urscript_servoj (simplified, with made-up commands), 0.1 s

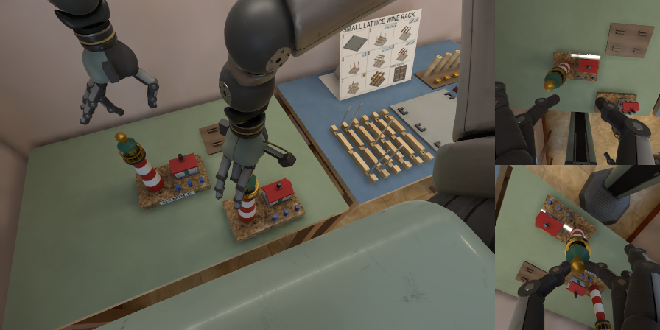R joints 123 31 -110 136 -68 18 65, 365 -119 1096, 0 0 -100, -62 79 0, 17, tips 0 -18 144, 23 78 145, 0 16 146, -23 78 145. L joints 129 8 -129 85 -62 41 -107, 585 75 1164, 0 1 -100, 0 -100 -1, 55, tips 0 37 145, 23 -102 129, 0 -36 147, -23 -103 129. Torso joints 818. Base. Head -21 57. Camera 121 -26 1531, 50 -19 -84, -36 -93 0
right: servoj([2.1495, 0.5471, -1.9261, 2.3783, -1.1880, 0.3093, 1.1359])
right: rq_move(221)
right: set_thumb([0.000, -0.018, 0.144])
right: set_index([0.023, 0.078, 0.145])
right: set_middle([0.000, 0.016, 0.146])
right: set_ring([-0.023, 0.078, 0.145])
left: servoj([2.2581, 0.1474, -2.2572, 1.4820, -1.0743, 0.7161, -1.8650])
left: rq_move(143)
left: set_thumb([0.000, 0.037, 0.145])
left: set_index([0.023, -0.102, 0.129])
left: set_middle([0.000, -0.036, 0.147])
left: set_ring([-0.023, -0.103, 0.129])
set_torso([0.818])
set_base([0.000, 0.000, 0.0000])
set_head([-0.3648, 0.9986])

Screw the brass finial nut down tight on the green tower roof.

right: servoj([2.1404, 0.5455, -1.9135, 2.3796, -1.2007, 0.3021, 1.3152])
right: rq_move(250)
right: set_thumb([0.000, 0.009, 0.130])
right: set_middle([0.000, -0.023, 0.121])
right: set_ring([-0.023, 0.077, 0.145])
left: servoj([2.2581, 0.1475, -2.2577, 1.4812, -1.0742, 0.7165, -1.8657])
left: rq_move(142)
left: set_thumb([0.000, 0.038, 0.145])
left: set_index([0.023, -0.102, 0.130])
left: set_ring([-0.023, -0.102, 0.130])
set_base([0.000, 0.000, -0.0001])
